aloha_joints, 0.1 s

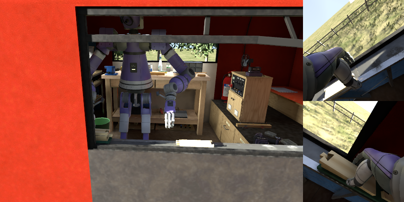R joints 21 38 -39 91 19 -45 41, 434 -203 782, -1 11 -99, 100 2 -1, 50, tips 16 15 124, 21 80 125, 4 80 125, -12 79 122. L joints 11 45 -27 106 18 -54 40, 402 261 833, 0 0 -100, -100 -1 0, 68, tips 15 -5 124, 21 -88 125, 4 -88 125, -13 -89 122. Torso joints 532. Base. Camera 1514 230 1293, -96 -6 -28, -7 100 1
[0.189, 0.791, -0.478, 1.856, 0.308, -0.945, 0.689, 0.71, 0.015, -0.005, 0.124, 0.021, -0.088, 0.125, 0.004, -0.088, 0.125, -0.013, -0.089, 0.122, 0.361, 0.657, -0.673, 1.586, 0.331, -0.777, 0.713, 0.52, 0.016, 0.015, 0.124, 0.021, 0.080, 0.125, 0.004, 0.080, 0.125, -0.012, 0.079, 0.122, 0.532, 0.000, 0.000, 0.000]

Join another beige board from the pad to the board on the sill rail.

[0.189, 0.790, -0.480, 1.854, 0.308, -0.945, 0.689, 0.71, 0.015, -0.005, 0.124, 0.021, -0.088, 0.125, 0.004, -0.089, 0.125, -0.013, -0.089, 0.122, 0.373, 0.716, -0.675, 1.676, 0.367, -0.836, 0.738, 0.37, 0.017, 0.046, 0.116, 0.020, 0.057, 0.121, 0.004, 0.075, 0.124, -0.012, 0.073, 0.121, 0.532, 0.000, 0.000, 0.000]
